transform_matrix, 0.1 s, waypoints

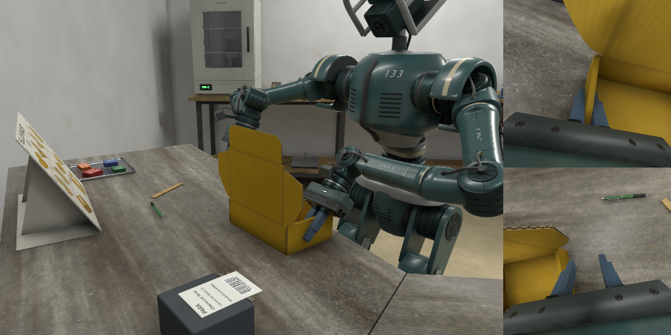R 474 -184 120, 45 3 -89, 6 -100 0, 41. L 451 104 35, 70 3 -71, 4 -100 1, 9. Base. Camera 1037 750 466, -54 -79 -30, -82 57 -1
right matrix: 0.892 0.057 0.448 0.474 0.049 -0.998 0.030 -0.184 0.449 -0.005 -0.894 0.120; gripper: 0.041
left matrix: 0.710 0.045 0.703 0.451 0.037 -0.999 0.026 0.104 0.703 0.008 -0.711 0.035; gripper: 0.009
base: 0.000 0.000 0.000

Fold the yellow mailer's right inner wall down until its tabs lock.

right matrix: 0.895 0.056 0.442 0.480 0.049 -0.998 0.027 -0.219 0.443 -0.002 -0.897 0.129; gripper: 0.040
left matrix: 0.701 0.054 0.711 0.452 0.038 -0.999 0.039 0.104 0.712 0.000 -0.702 0.053; gripper: 0.000
